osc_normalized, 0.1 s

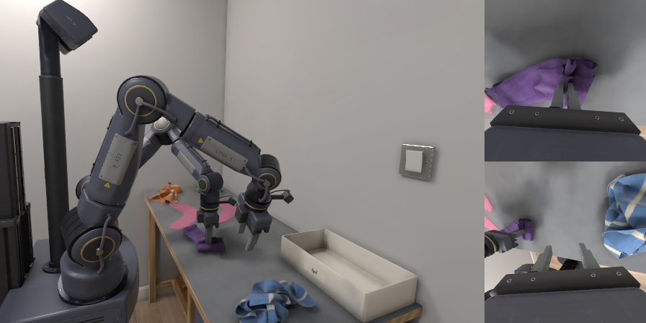R 437 -257 911, 0 42 -91, 0 -91 -42, 53. L 429 20 791, 1 9 -100, -14 -99 -9, 7. Base. Camera 94 -906 1231, 44 89 -14, 90 -44 4

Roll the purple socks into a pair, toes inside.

[0.000, 0.000, 0.000, 0.000, 0.000, 0.000, 0.04, 0.000, 0.000, 0.000, 0.000, 0.000, 0.000, 0.88, 0.000, 0.000, 0.000]
